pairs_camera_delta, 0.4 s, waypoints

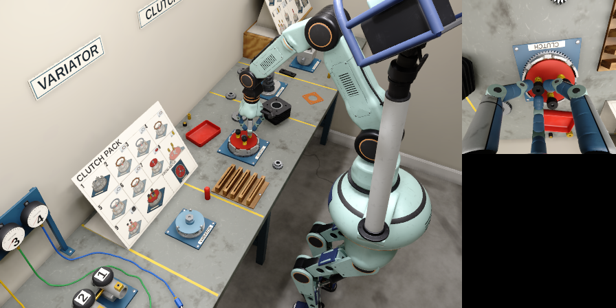R 74 -97 1546, -1 70 72, -90 31 -31, 21, tips 0 -19 146, 15 8 146, -17 9 146. Base. Camera 1111, 0 -71 -71

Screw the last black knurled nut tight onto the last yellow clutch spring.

position x=+0 y=+0 z=+0 rotation rx=+0.2 ry=-38.8 rz=-40.1 grip=-1 thumb thumb_x=+0 thumb_y=+1 thumb_z=+0 index index_x=-1 index_y=-1 index_z=-1 middle middle_x=+0 middle_y=+0 middle_z=+0 | base forward=+0 left=+0 turn_left=+0.0
